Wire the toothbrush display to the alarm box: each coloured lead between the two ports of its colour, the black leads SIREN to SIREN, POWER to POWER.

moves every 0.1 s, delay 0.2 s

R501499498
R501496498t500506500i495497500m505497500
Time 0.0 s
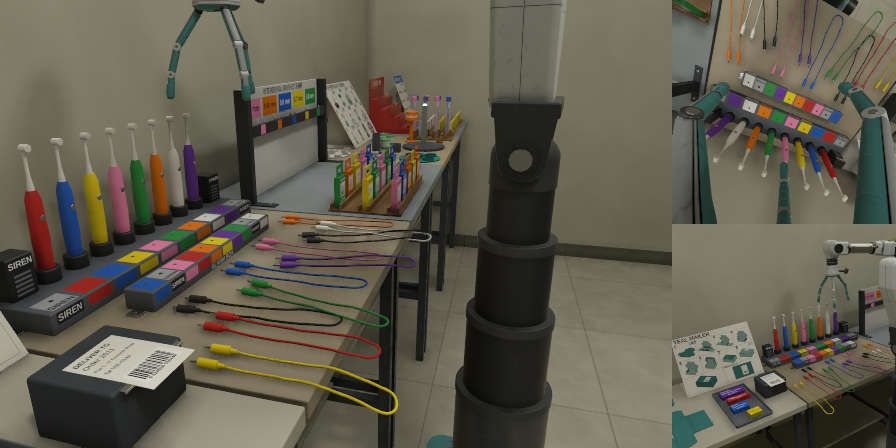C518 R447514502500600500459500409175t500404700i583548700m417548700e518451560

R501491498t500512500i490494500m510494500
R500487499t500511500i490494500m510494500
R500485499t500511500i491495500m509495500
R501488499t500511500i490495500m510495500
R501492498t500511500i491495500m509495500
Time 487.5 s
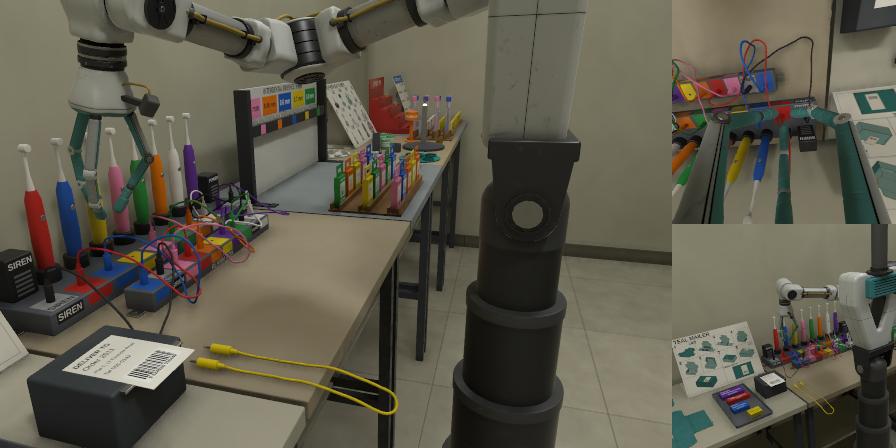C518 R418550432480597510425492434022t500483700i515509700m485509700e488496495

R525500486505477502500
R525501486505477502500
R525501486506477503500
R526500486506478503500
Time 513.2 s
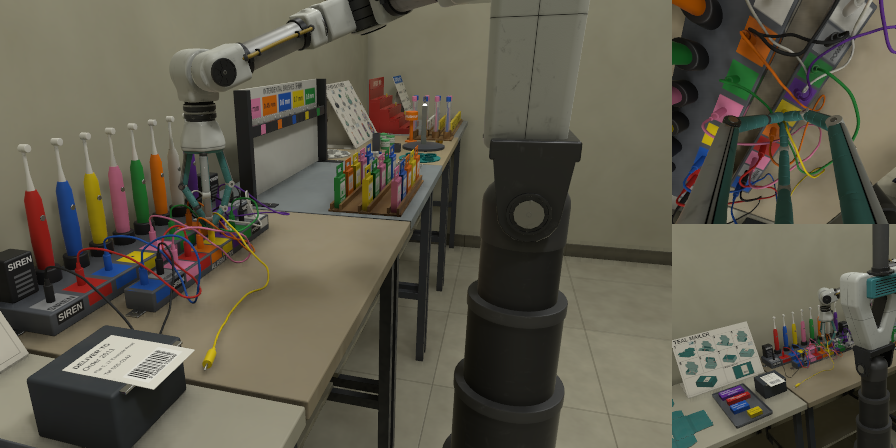C518 R437576496500600500596501470001t500495700i505501697m491505699e516474531

R502498498t500491500i507505502m497502500
Rt500488501i510508502m495503501
R501498498t500489501i510508502m494504501
Rt500496500i505503500m496502500
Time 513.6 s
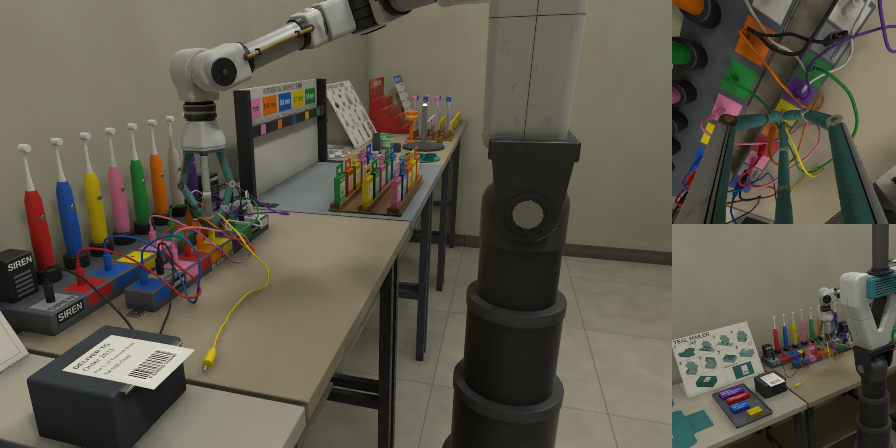C518 R437576496500600500596500470017t500485700i512507699m487507700e516473532

Ri501501500m499501500
R501497499
R501492499500502500500
R501483499499503500500e504492503
R500468499498506500500e507485505
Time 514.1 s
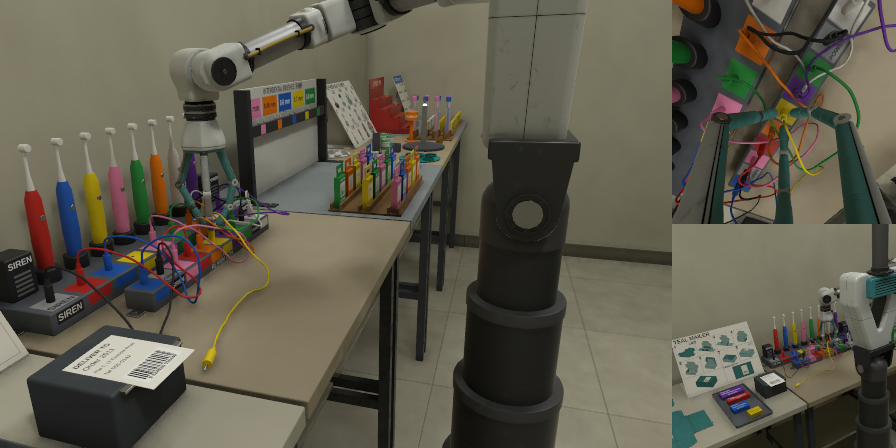C518 R437576496500600500596500470022t500483699i515509700m485509700e517473532

R500453498498509500500e508479506
R501443495497514499500e509475506
R503441491496517498500
R505453482495519497500
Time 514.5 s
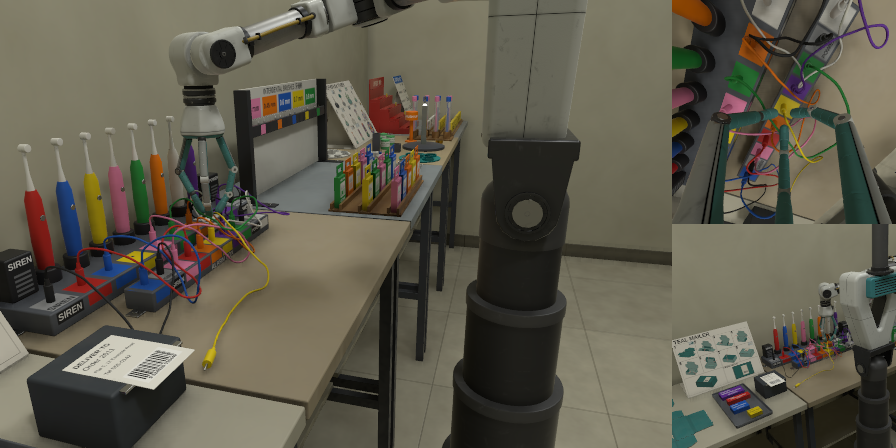C518 R437562495500600498592499460022t500483699i515509700m485509700e519467534

R507470474495521495500
R508487467495522494500
R508496465495522494500
R508500464494522494500
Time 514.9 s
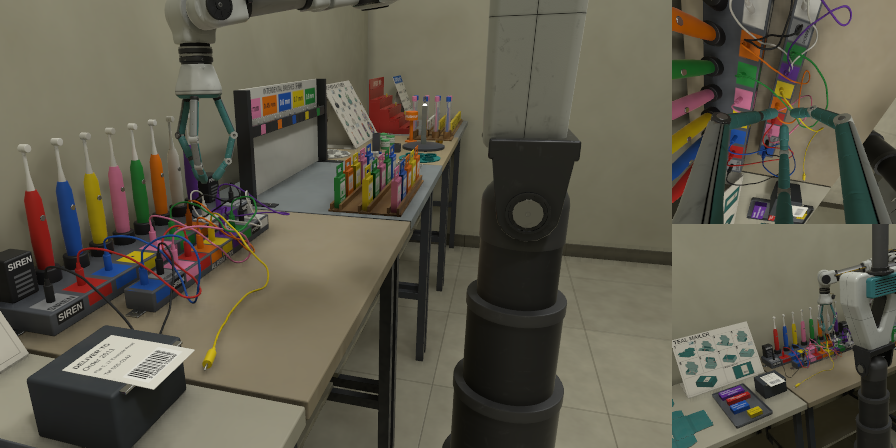C518 R439550489502600492581494442022t500483699i515509700m485509700e519462533

R508501465494522494500
R508501465494523493500
R509501465495523493500
R509501466495523493500e495499497
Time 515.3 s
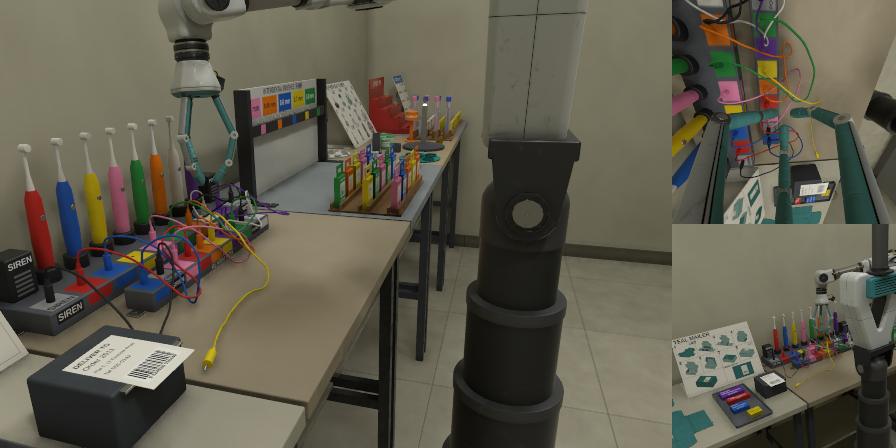C518 R442550477506599484562484424022t500483699i515509700m485509700e516463532

R509502467495522494500
R509502467494522494500
R508501467494522494500
R508501467494522494500
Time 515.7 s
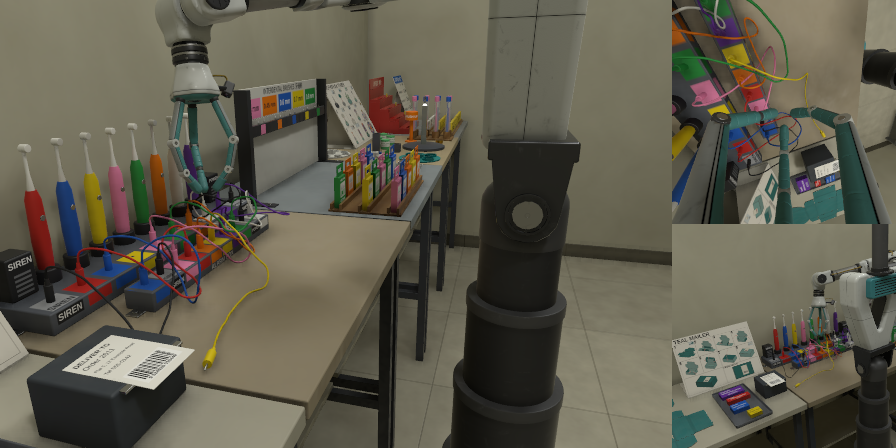C518 R445551465509597476538475411022t500483699i515509700m485509700e514463531

R509501467495522494500
R509501466495522494500
R510502466495523494500
R510502466494523494500e501504500
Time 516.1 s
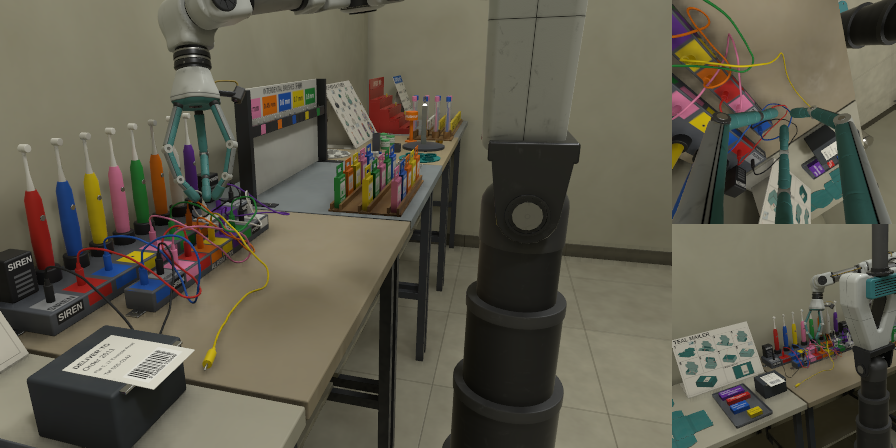C518 R447551453508594468511467406022t500483699i515509700m485509700e513465530

R510502465494523494500e502503501
R510501465494522494500
R510503464495522493500
R510505465495522493500
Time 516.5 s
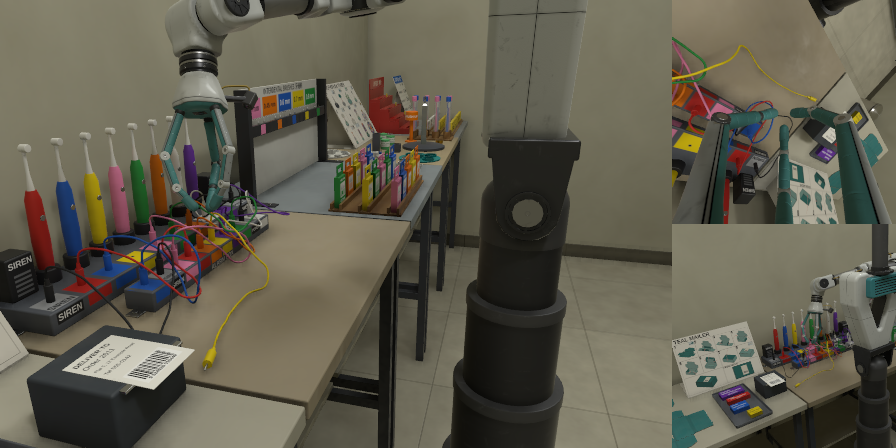C518 R450552441505591460483461409022t500483699i515509700m485509700e513466530

R509508467494522492500
R509514471494521491500
R507519475494521490500e498515498
R506524478494520489500e498516498
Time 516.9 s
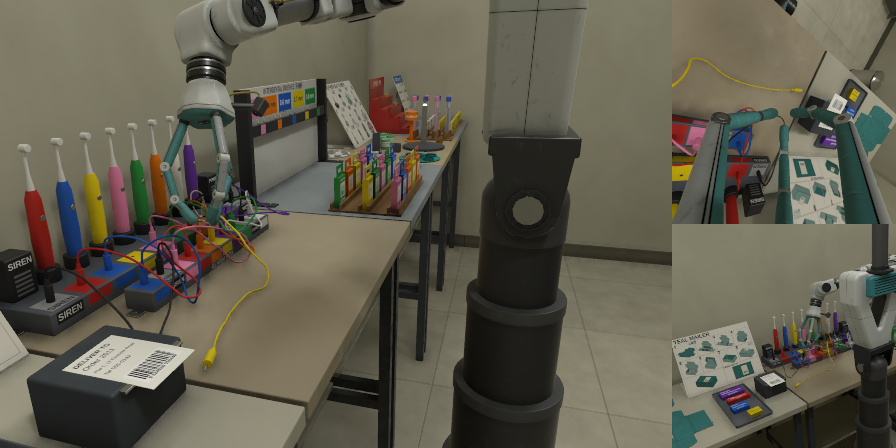C518 R453554429502588453457458420022t500483699i515509700m485509700e512470529

R505528481493520489500
R504529483493520488500
R505530484493519488500
R504529485494518489500
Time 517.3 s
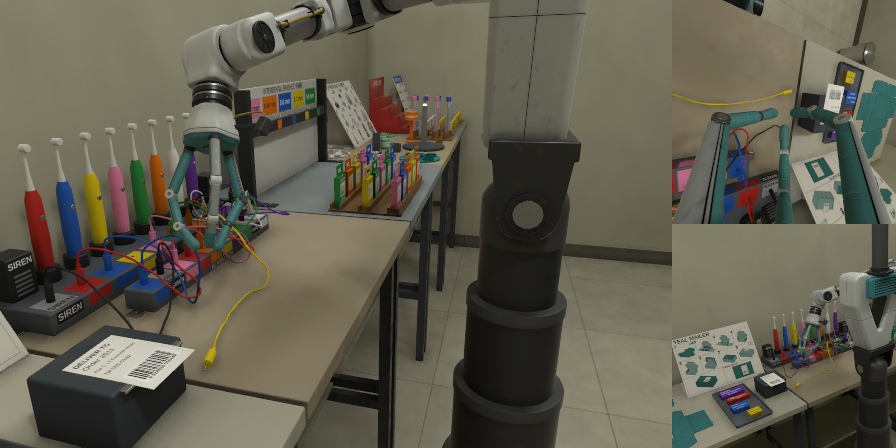C518 R455563421501584446434460437022t500483699i515509700m485509700e511476527

R504527486495517490500
R504520488496513492500
R503514492497509494500
R502507495
